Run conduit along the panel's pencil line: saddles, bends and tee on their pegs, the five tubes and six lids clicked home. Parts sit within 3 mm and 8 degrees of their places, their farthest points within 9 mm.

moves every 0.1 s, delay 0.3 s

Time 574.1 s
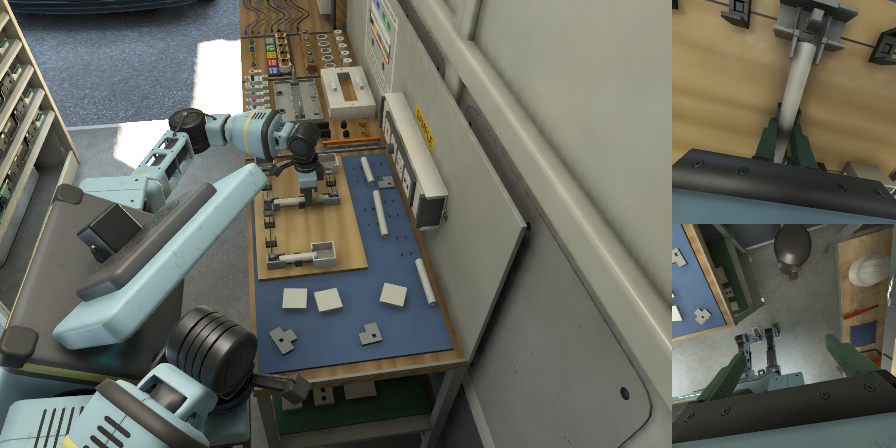C546 R468672315500600499515499401110e426639256 L478745507502600500484500599018e401696520

L500498500
L500489499
L500480499
L503471497500498500500e506491499
L507468492500495499500e510489498
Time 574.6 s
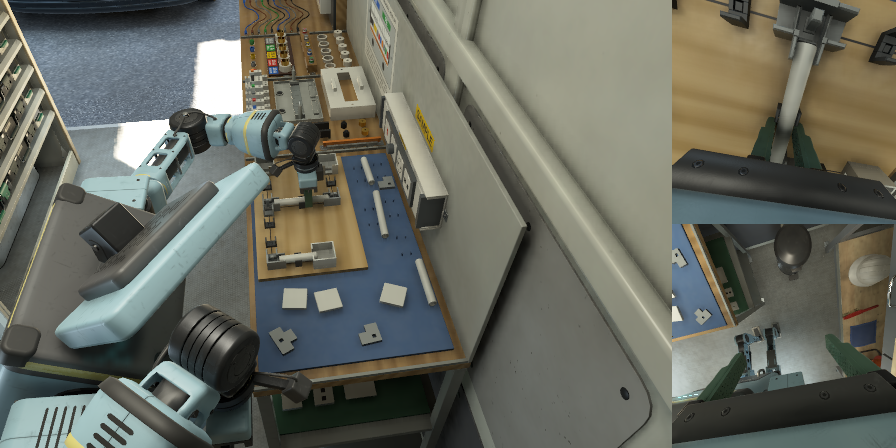C546 R468672316500600499515499401110e426639256 L478745506502600500484500599024e401696520

L516477483500490498500
L524491475500485497500
L529498471499483496500
L529500470499482496500
L528500470499482496500
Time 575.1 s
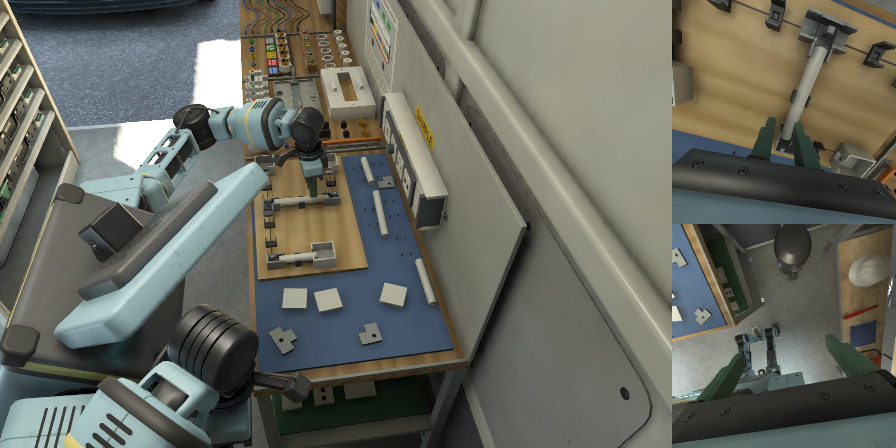C546 R468672316500600499515499401110e426639256 L483732501504600500473501596024e406693519

L528499470499482495500
L528499470499482495500e527496487
L528500471498482496500e526495486
L529499471498482496500
L529500470498482495500
